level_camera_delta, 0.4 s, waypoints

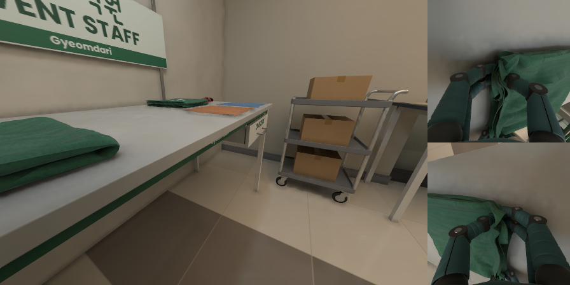R -321 75 -32, 18 93 32, -47 37 -80, 4, tips 0 -11 142, 12 10 144, -12 10 144. L -485 75 67, 18 93 32, 48 -37 80, 3, tips 0 10 142, 12 -10 144, -12 -11 144. Base. Head -34 20. Camera 895, 0 34 94, 100 0 0

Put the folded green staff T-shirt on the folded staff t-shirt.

R503500504504500497496t500518491i500485494m500486495 L502500503504500498497t500482491i500515493m500516493 E500500
